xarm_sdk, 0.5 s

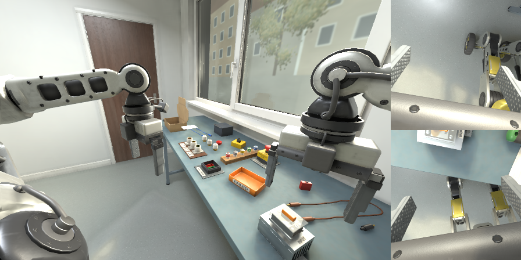R 402 49 228, 0 0 -100, 0 -100 0, 110. L 267 382 224, 0 0 -100, 0 -100 0, 110. Base. Head 42 20. Camera 111 62 432, 70 63 -34, 67 -74 0
right.set_servo_cartesian([401.6, 49.2, 227.8, -179.9, 0.1, 0.0])
right.set_gripper_position(850)
left.set_servo_cartesian([267.2, 381.9, 223.7, -180.0, 0.1, 0.0])
left.set_gripper_position(850)
base.move(0.0, 0.0, 0.0)
head.move(42.0, 19.9)

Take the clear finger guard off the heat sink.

right.set_servo_cartesian([400.1, 49.8, 228.5, -180.0, 0.0, 0.0])
left.set_servo_cartesian([265.1, 383.1, 224.4, -180.0, 0.0, 0.0])
base.move(23.7, 0.0, -1.0)
